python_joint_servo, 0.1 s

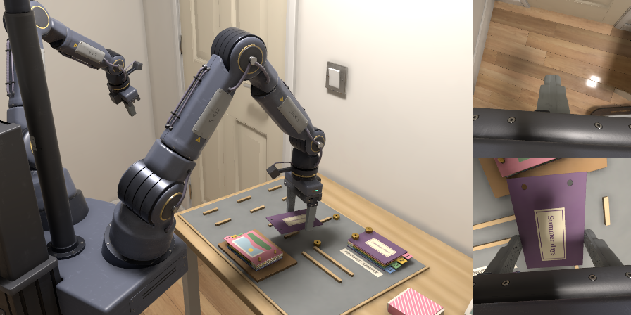R joints 3 33 -29 102 -3 43 9, 417 -381 83, -4 3 -100, 55 84 0, 84. L joints 5 27 -5 94 146 -34 -4, 569 338 193, 41 12 -90, -20 -96 -21, 0. Torso joints 532. Base. Camera -619 -853 805, 76 49 -44, 53 -85 -2
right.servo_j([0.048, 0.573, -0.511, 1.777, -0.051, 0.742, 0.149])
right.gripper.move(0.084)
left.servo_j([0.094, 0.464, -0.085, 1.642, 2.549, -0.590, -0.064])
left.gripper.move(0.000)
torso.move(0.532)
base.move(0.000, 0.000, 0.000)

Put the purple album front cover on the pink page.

right.servo_j([0.067, 0.519, -0.451, 1.862, -0.154, 0.702, -0.084])
right.gripper.move(0.075)
